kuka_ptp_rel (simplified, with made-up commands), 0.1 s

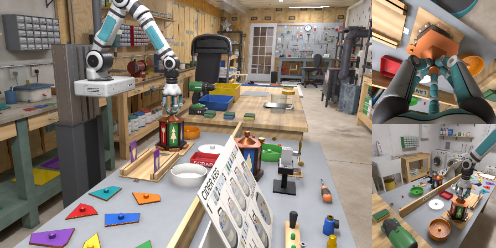R joints 0 22 125 1 34 -64, 481 3 202, -1 0 -100, 45 89 0, 18, tips 0 -16 146, 16 -5 146, 10 14 147, -10 14 146, -16 -5 146. Torso joints 791. Base. Camera 1043 -1468 554, -30 92 -26, 95 31 1

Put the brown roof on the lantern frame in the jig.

PTP_REL {A1 -0.07, A2 0.29, A3 -0.05, A4 0.00, A5 -0.23, A6 0.07}
GRIP(2.7)
SET_thumb({thumb_x 0.0, thumb_y -6.7, thumb_z 3.8})
SET_index({index_x 7.8, index_y -2.1, index_z 4.7})
SET_middle({middle_x 4.5, middle_y 7.3, middle_z 4.9})
SET_ring({ring_x -5.7, ring_y 6.4, ring_z 5.2})
SET_little({little_x -9.5, little_y -2.2, little_z 5.4})
